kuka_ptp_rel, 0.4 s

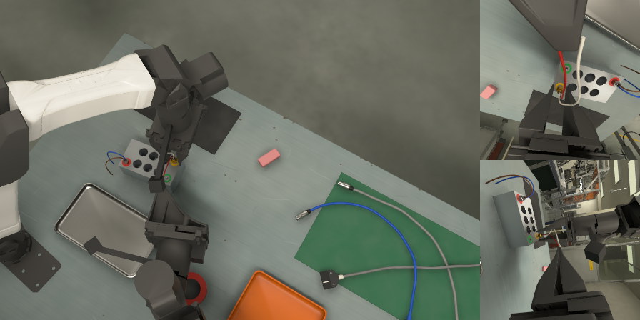R joints 67 17 141 -61 124 94, 303 119 124, 83 54 -11, 9 6 99, 0. L joints 19 24 89 67 90 41, 375 163 64, 0 0 -100, -37 93 0, 22. Camera 198 -151 962, 27 23 -94, 64 -77 0

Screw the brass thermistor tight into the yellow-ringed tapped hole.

L: PTP_REL {A1 -2.32, A2 -6.30, A3 8.39, A4 -1.44, A5 -0.14, A6 45.50}
